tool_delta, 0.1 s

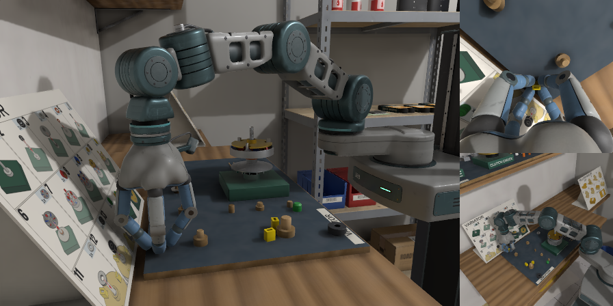R -121 260 501, 0 100 0, 23 0 -97, 16, tips 0 -17 157, 17 0 157, 0 18 157, -18 0 157. Base. Camera 1154, -1 24 97, 100 2 0

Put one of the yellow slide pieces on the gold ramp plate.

R500500497500500500485t500504498i495500497m500494497r506500497 B500500500
